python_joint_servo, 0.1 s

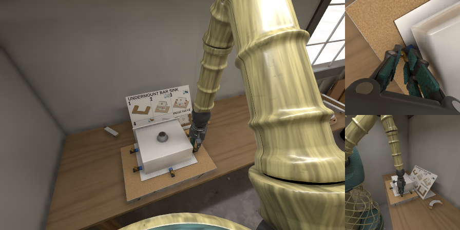R joints 135 7 -8 126 4 -8 27, 569 -315 936, 1 0 -100, 67 74 0, 17. Torso joints 753. Base. Head -19 41. Camera 130 -28 1609, 71 -24 -66, -32 -95 0
arm.servo_j([2.349, 0.123, -0.134, 2.192, 0.073, -0.143, 0.478])
arm.gripper.move(0.017)
torso.move(0.753)
base.move(0.000, 0.000, 0.000)
head.move(-0.329, 0.720)

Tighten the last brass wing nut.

arm.servo_j([2.352, 0.146, -0.117, 2.192, -0.174, -0.144, 0.207])
